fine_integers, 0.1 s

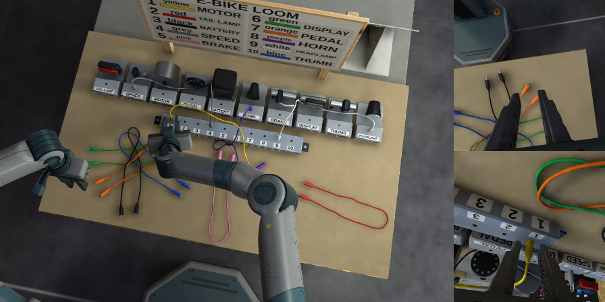R 724 208 874, 67 22 -71, -31 95 0, 28. L 447 399 1032, -18 -1 -98, 0 100 -1, 29. Base. Camera 340 -67 2308, 22 5 -98, 19 -98 -1
72402,20790,87382,-3685,23390,1533,2848,44699,39861,103189,6,-29637,125,2852,0,0,0

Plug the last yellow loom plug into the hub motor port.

72325,20751,87553,-3679,23394,1533,2848,44733,39876,103146,8,-29634,125,2852,-20,2,-1
